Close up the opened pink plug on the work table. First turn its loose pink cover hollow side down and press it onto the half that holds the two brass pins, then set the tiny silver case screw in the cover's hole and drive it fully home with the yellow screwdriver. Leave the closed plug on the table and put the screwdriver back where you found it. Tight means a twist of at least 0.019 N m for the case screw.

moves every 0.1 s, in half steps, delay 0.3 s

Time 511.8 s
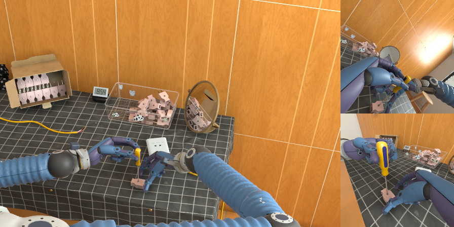C539 R491827565438577483474500596037t515504644i515578642m506535580r491531570e569744444 L484798564595501470470503405013t517473645i524445642m507445642r491471561e308812534

L503500504499524502500
L501500507502530501500
L499500506502532501500
L499500506499532502500
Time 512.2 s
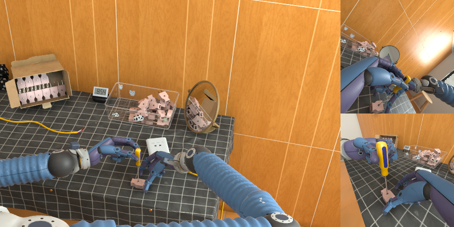C539 R491827565438577483474500596037t515504644i515578642m506535580r491531570e569744444 L484798564594501467467503406013t517473645i524445642m507445642r491471561e307810536

L501500507499530502500
L502500505499530502500
L503500504502530501500
L501500503502520501500
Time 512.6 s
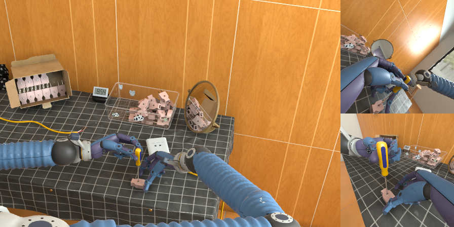C539 R491827565438577483474500596037t515504644i515578642m506535580r491531570e569744444 L484798564585501447447503415013t517473645i524445642m507445642r491471561e308795548

hold
hold
hold
hold
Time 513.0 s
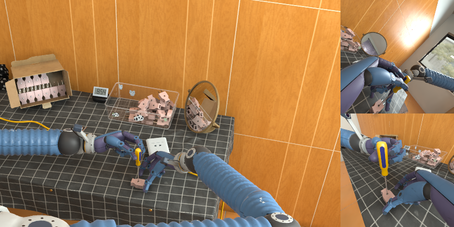C539 R491827565438577483474500596037t515504644i515578642m506535580r491531570e569744444 L485798565574501432432504426013t517473645i524445642m507445642r491471561e312784555

L502500501499512502500
L504500502499526502500
L505500504502532501500
L505500503502532501500
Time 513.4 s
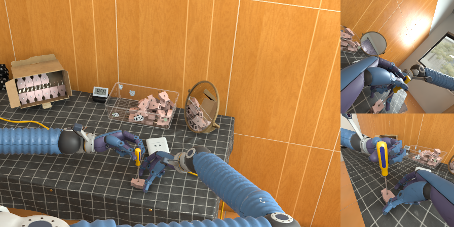C539 R491827565438577483474500596037t515504644i515578642m506535580r491531570e569744444 L484798565573501431431503428013t517473645i524445642m507445642r491471561e312783555

L505500503502532501500
L505500503502532501500
L504500502499532502500
L504500502499530502500
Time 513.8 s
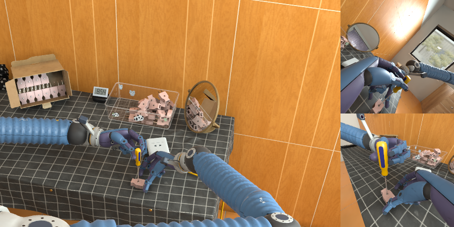C539 R491827565438577483474500596037t515504644i515578642m506535580r491531570e569744444 L485798565556501417417503444013t517473645i524445642m507445642r491471561e320775560

L503500499502520501500
hold
hold
hold
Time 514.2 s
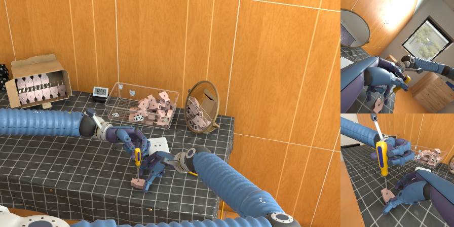C539 R491827565438577483474500596037t515504644i515578642m506535580r491531570e569744444 L485798565537501407407503463013t517473645i524445642m507445642r491471561e332769562

hold
hold
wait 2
L495500496500488500500
L492500494500474500500
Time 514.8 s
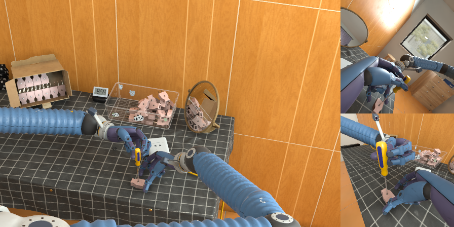C539 R491827565438577483474500596037t515504644i515578642m506535580r491531570e569744444 L485798565536502407407503464013t517473645i524445642m507445643r491471561e335768563

L490500493500468500500
L492498494500470500500
L498498495500482500500
L499496497500492500500
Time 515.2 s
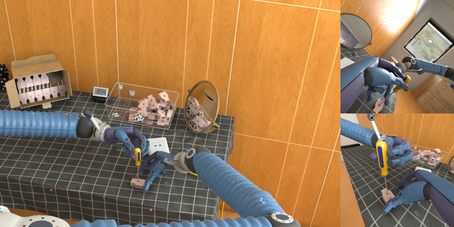C539 R491827565438577483474500596037t515504644i515578642m506535580r491531570e569744444 L485798565546501411411503454013t517473645i524445642m507445642r491471561e329770562

L502494496
L499490497
L499486497
L497486496500496500500
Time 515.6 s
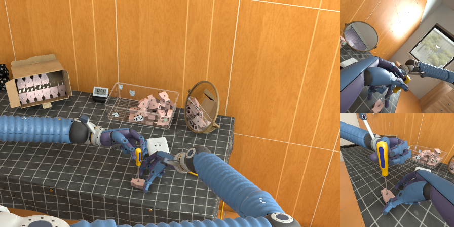C539 R491827565438577483474500596037t515504644i515578642m506535580r491531570e569744443 L485798565556501417417503444013t517473645i524445642m507446642r491471561e322773561

L494490495500478500500
L491496491500460500500
L487498490500448500500
L489496486500444500500
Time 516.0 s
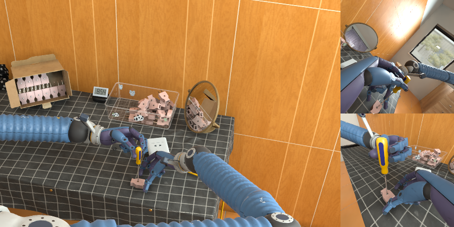C539 R491827565438577483474500596037t515504644i515578642m506535580r491531570e569744444 L485796565558501419419503442013t517473645i524445642m507446642r491471561e321773561

L490496484500442500500
L492498485499444497500
L493498486499444497500e512646384
L494498484501436498500e533632383
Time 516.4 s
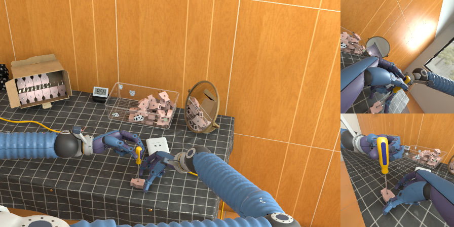C539 R491827565438577483474500596037t515504644i515578642m506535580r491531570e569744443 L485796564584502445445503416013t517473645i524445642m507446642r491471561e309787553

L495494482501428498500e561630365
L499494479500424496500e592632342
L501496478500422496500e620618333
L502498481499428497500e626590349
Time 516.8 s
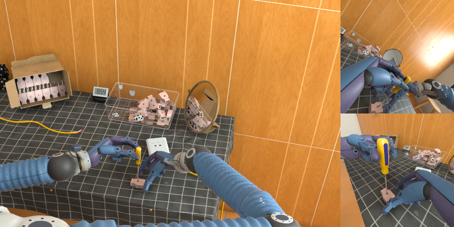C539 R491827565438577483474500596037t515504644i515578642m506535580r491531570e569744444 L484796564599503485485504401013t517473645i524445642m507446642r491471561e309815531

L505496485499436497500e619558377
L504496491501456498500
L503498495
L499500497
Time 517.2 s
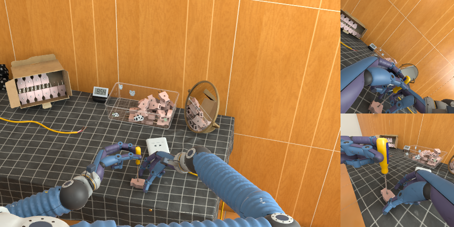C539 R491827565438577483474500596037t515504644i515578642m506535580r491531570e569744444 L484796563593502536536503407013t517473645i524445642m507446642r491471561e329838501

L499500497
R496496498
hold
R498496499
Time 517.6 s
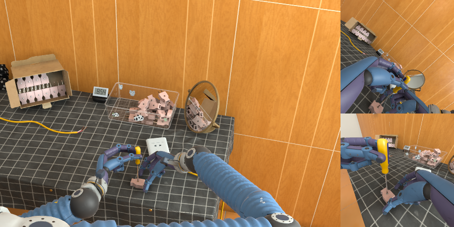C539 R491827565438577483474500596037t515504644i515578642m506535580r491531570e569744444 L484797563588501548548504412013t517473645i524445642m507446642r491471561e338841491

L498498499
hold
hold
hold
hold
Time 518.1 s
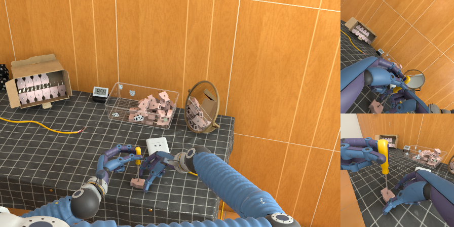C539 R491827565438577483474500596037t515504644i515578642m506535580r491531570e569744444 L484797563588501548548503413013t517473645i524445642m507446642r491471561e339842491

L498498499
L498500499
L498500499
L498500499
hold
L498500499
